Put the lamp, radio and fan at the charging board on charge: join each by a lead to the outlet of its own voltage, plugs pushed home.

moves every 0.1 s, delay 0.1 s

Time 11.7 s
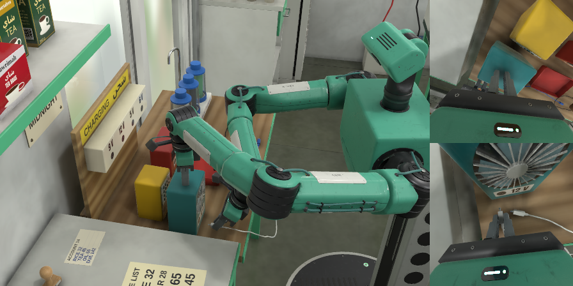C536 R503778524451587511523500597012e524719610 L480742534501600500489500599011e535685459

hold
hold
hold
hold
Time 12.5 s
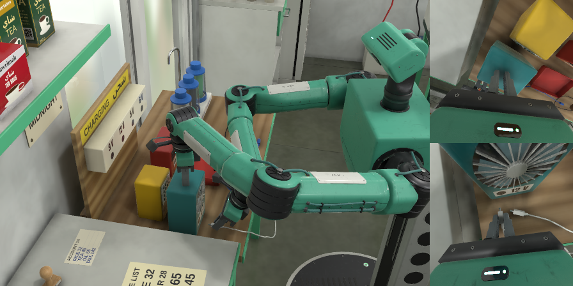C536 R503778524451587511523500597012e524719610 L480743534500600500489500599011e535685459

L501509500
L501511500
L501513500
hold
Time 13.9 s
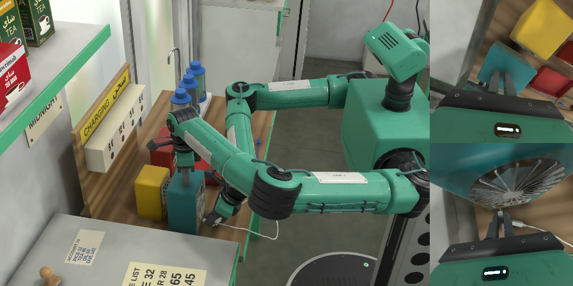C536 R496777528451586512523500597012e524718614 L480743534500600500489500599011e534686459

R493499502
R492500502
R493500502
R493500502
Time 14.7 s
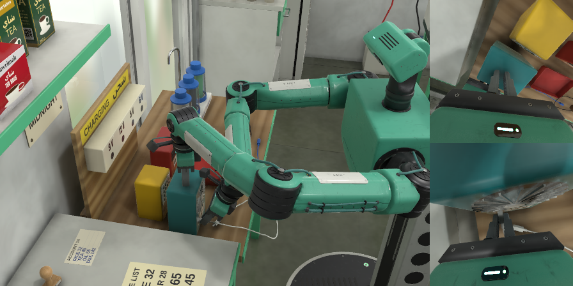C536 R493777528452587511523500597012e524718614 L480743534500600500489500599011e534686459

R491500502
R490500503
R490500503500500502500
hold
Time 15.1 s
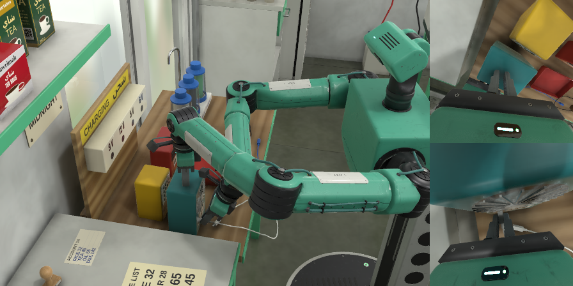C536 R493777528452587511523500597012e524718614 L480743534499600500489500599011e534686460

hold
R489500503
hold
hold
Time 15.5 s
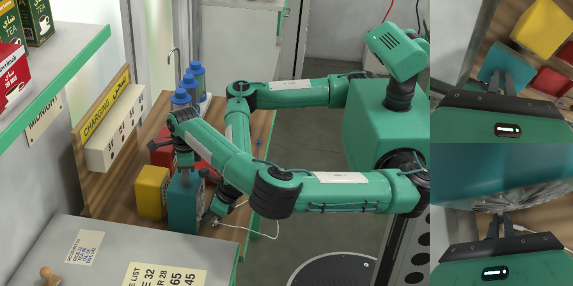C536 R493777528453587511522500597011e524718614 L480743534499600500489500599011e534686460

hold
R499500500500500501500
R499500500500500503500
hold
hold
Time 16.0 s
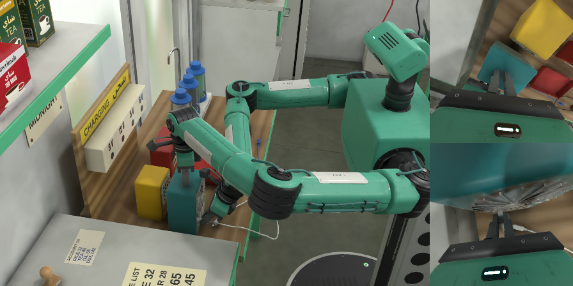C536 R493777528451586512523500597011e524718614 L480743534500600500489500599011e534686459

R500500500500500500500
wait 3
R500500500500500500518
hold
hold
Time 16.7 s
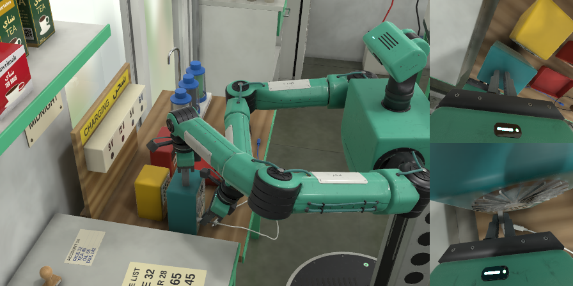C536 R493777528451586512523500597023e524718614 L480743534500600500489500599011e534686459

R500500501
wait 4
R499500501
R498501501
hold
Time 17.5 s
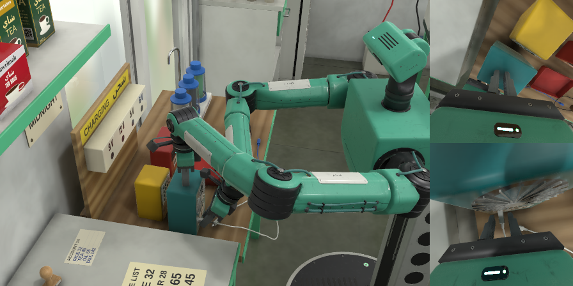C536 R493777528451586512523500597029e524718614 L480743534500600500489500599011e534686459

R500500501
hold
hold
R502492500 L502502500500499499540
R505484500500501500500 L502488500500500500540
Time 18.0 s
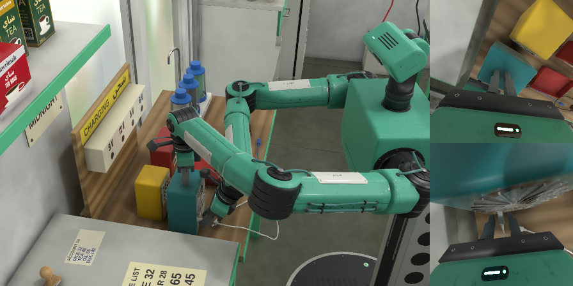C536 R493777528451586512523500597029e524718614 L480743534500600500489500599011e534686459

R511477506500504500500 L500473502500501500540
R518475516500507501500 L497467505500502500540
R521483531500512501500 L484485513500507501540
R521495541500517500500e500493523 L470509521500511501531
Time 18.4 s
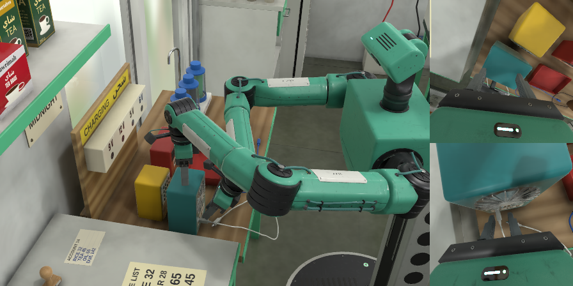C536 R497769531451586515528500596029e524713616 L479734535500600500490500600079e535682461

R518503546500519500500 L462520525500514501500
R517504548501520500500e503471523 L462519525500514502500
R517503548501520500500e505460522 L467515521500512502500
R515500549501520501500e506465524 L472512517500511502500e493513542
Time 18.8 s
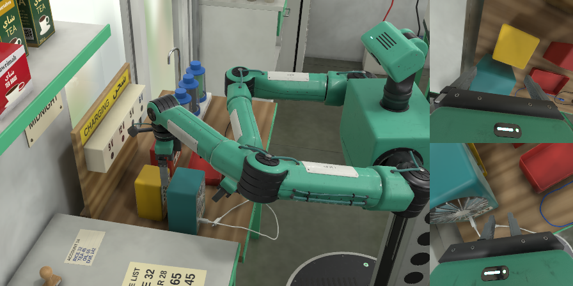C536 R505768552456585529555500583029e525702629 L462741545499600500511500599110e529690481

R514502549501520500500e507478526 L479508513500508502500e495509533
R512503550501520500500e507487529 L485506510500505502500
R511504549501520500500e509484528 L493504505500503502500
R511502549501520500500e511485530
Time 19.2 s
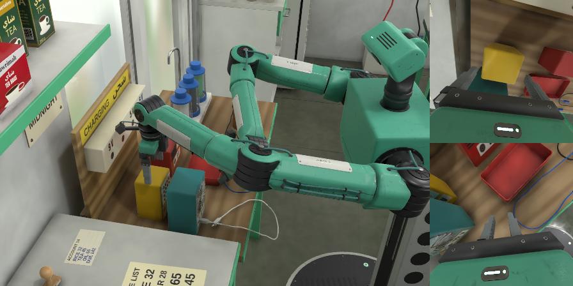C536 R511769571464585539574500567029e527696638 L455744550498600501521500598110e527692490

R511501548501519500500
R511501548501519500500
R510501549501520500500
R510502549501520500500
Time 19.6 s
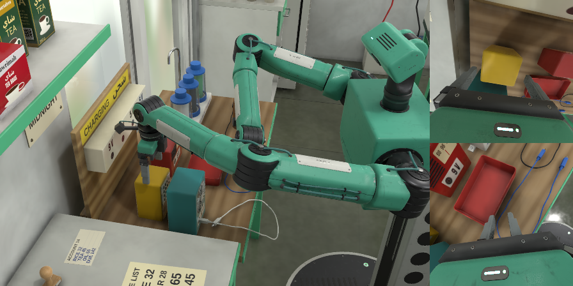C536 R515770592476584549590500543029e532692652 L454744551497600501522500598110e528692491

R511501549502519500500
R511500547502519500500
R510500548501519500500e522500534
R510500548501519500500e524501534
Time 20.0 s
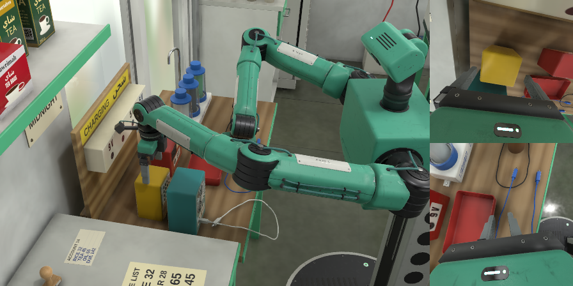C536 R519771613491583555599500516029e541694669 L454744551497600501522500598110e528692491

R510499547501519500500
R510500546502519500500
R508505540502517500500
R507511532501514500500
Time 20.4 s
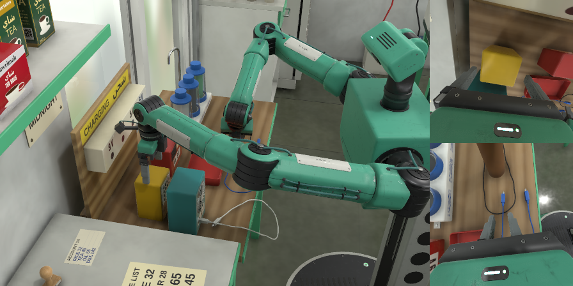C536 R523771634507582556599500487029e552695685 L454744551497600500522500598110e527692491

R505514519501508500500
R503514508501503500500
R501508501
hold
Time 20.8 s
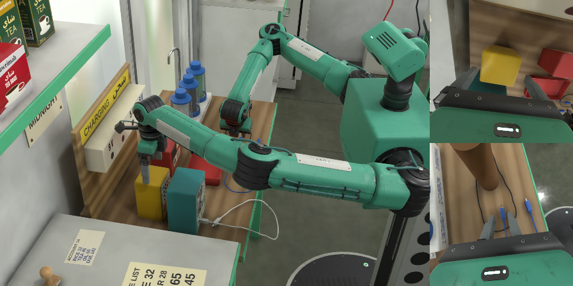C536 R525777643515582556596500474029e557699690 L454744551497600500522500598110e527692490

hold
R501499500
hold
L500501498
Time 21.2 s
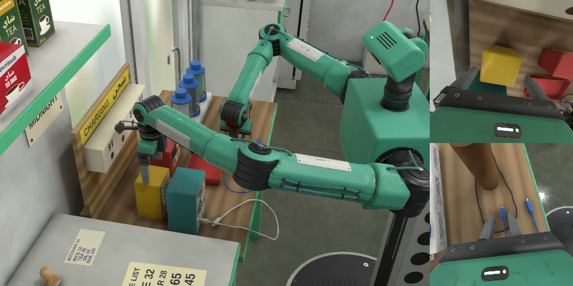C536 R525778644515582556596500474029e557699690 L454744551497600500522500598110e527692491

L499505497500501500500
L499513497
L500519498500501500500
L501523498
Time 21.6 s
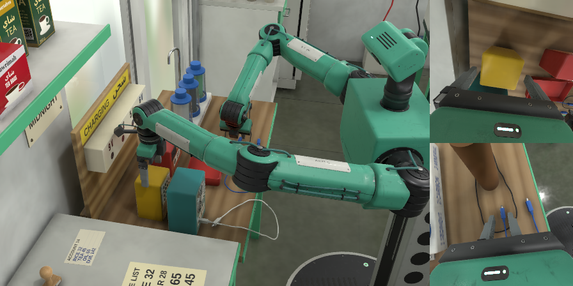C536 R525778644515582556596500474029e557699690 L453748550497600500523500597110e527694491

L501523499
L501518499
R501499499 L501511499
hold
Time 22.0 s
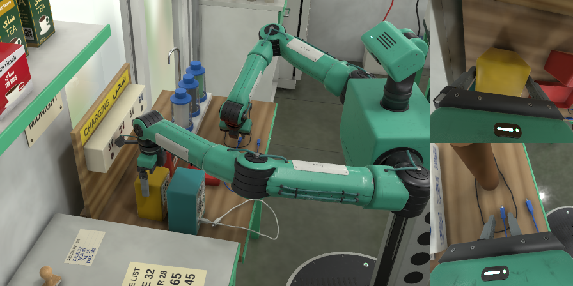C536 R525778644515582556597500474029e557699690 L453758550497600500523500597110e526699490

hold
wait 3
L501499498
hold
L502499498
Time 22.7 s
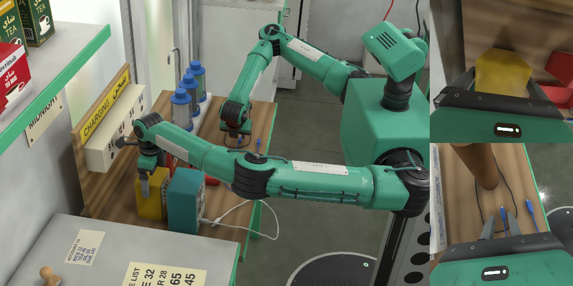C536 R525778644515582556597500474029e557699690 L453758550497600500523500597110e526699490

hold
hold
L501499499500500500460
L501499499500500500460
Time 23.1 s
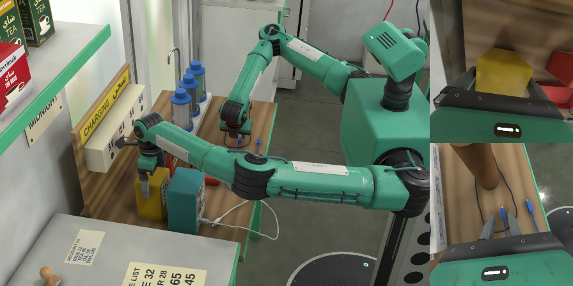C536 R525778644515582556597500474029e557699690 L453758550497600500523500597110e526699490

L501499499500500500460
L501499498500500500460
L501499498500500500490
L501499499500500500490
L501499499500500500490
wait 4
L502495499
L502491500
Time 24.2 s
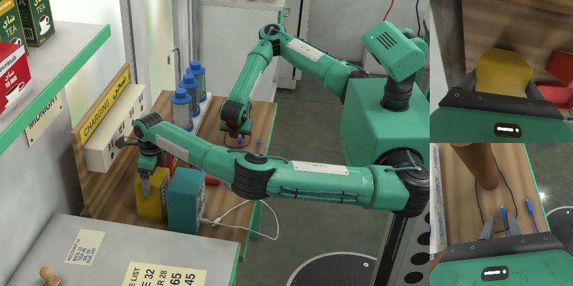C536 R525778644515582556597500474029e557699690 L453758550497600500523500597095e526699490

L503487504500498500500
L504485509500495501500
L506488515500492501500
L506490519500491500500
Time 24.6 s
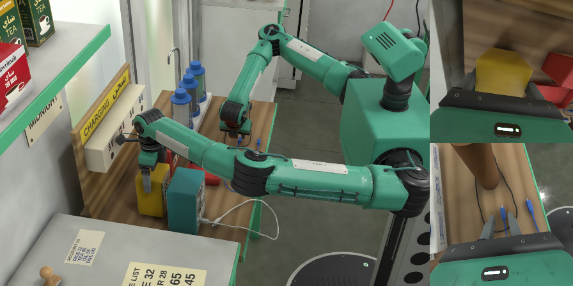C536 R525778644515582556597500474029e557699690 L453755553497600500518501598095e526698491

L506492522501490500500
L507494523501489501500
L508495523500488500500
L507495522500488500500
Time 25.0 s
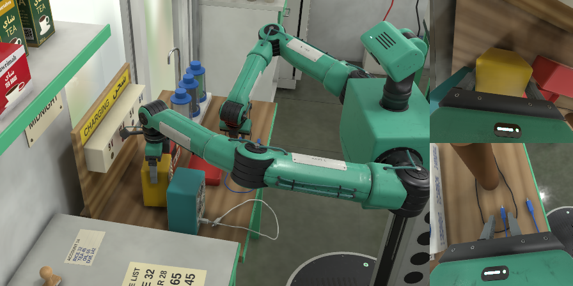C536 R525778644515582556597500474029e557699690 L456754564497600500500500600095e527698501

L506497520500490500500
L506499517500492501500
L505503510500495500500
L503507504500497500500
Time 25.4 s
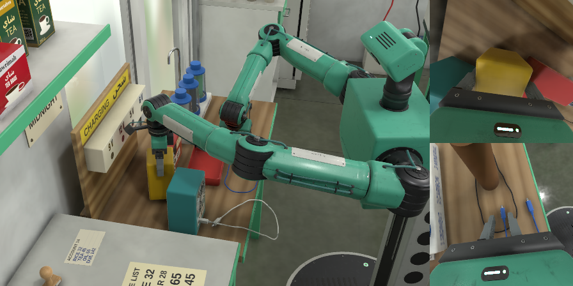C536 R525778644515582556597500474029e557699690 L457755571497600499488500599095e528698507

L502506500
L502502499
L503500499
hold
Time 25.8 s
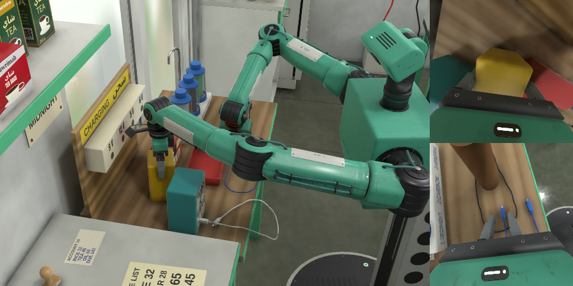C536 R525778644515582556597500474029e557699690 L457758572497600499486500599095e528700509

hold
hold
L502503499
L503504499
L503505499
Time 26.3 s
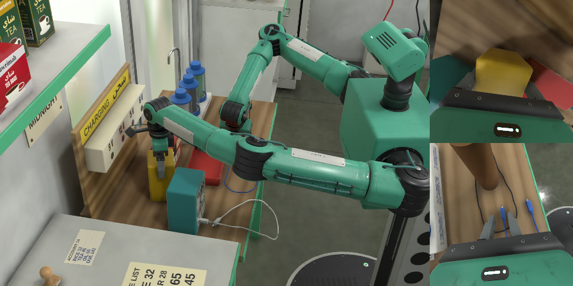C536 R525778644515582556597500474029e557699690 L457758572497600499486500599095e528700509

L502506499
hold
hold
R502503502500501500500 L503507499
R503507504
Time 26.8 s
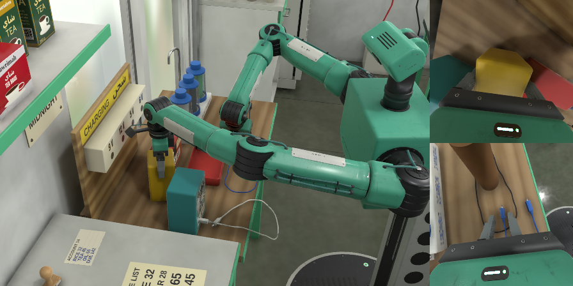C536 R525778644515582556596500474029e557700690 L457758572497600499486500599095e528700509

R504511506
R504513506e503504504
R503513504499501500500e500504500
R502510502
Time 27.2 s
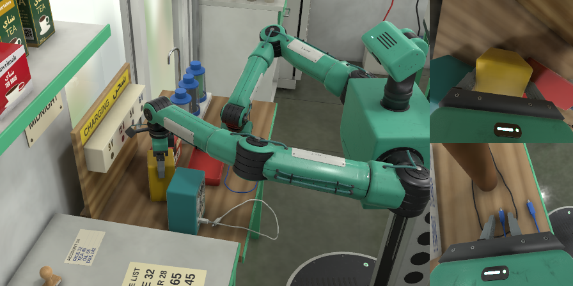C536 R526782646515582555596500473029e558701691 L457758572497600499486500599095e528701509

R501507500
R501504499
hold
hold
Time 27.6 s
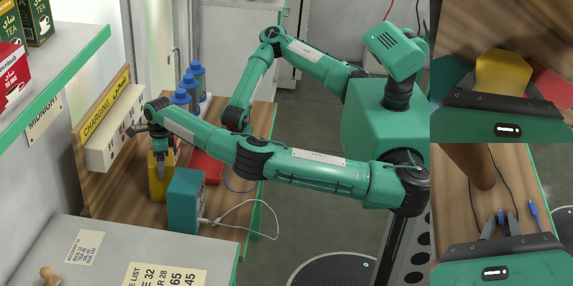C536 R527785647516582555596500472029e558702692 L457758572497600499486500599095e528701509

R501501500500500501471
R501500500
R501499500
R499499500
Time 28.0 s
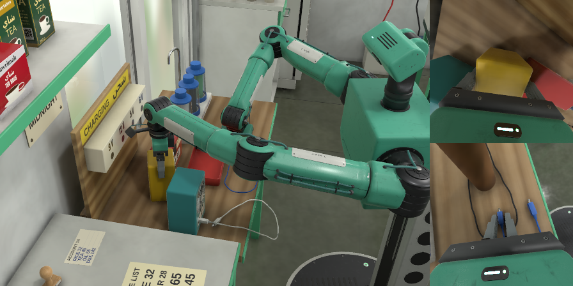C536 R527785647516582555596500472012e558702692 L457758572497600499486500599095e528701509

hold
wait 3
R501499499
R501499498
R502498498
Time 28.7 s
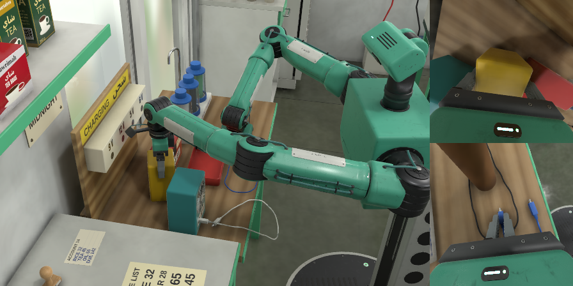C536 R527785647516582555596500472012e559702692 L457758572497600499486500599095e528700509

R501498498
hold
hold
R500492498500499500500
